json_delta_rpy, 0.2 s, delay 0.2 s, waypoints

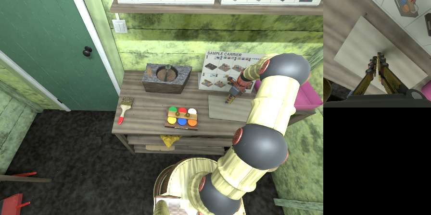R 616 -283 861, 0 1 -100, 60 -80 0, 2. Base. Head 2 60. Camera 46 190 1720, 50 2 -87, 3 -100 0

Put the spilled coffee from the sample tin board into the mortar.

{"arm": {"position": {"x": 9.5, "y": 30.0, "z": 17.3}, "rotation": {"roll": -0.4, "pitch": 0.0, "yaw": -0.2}, "grip": 0.04}, "base": {"forward": 0.2, "left": -0.2, "turn_left": 0.0}}
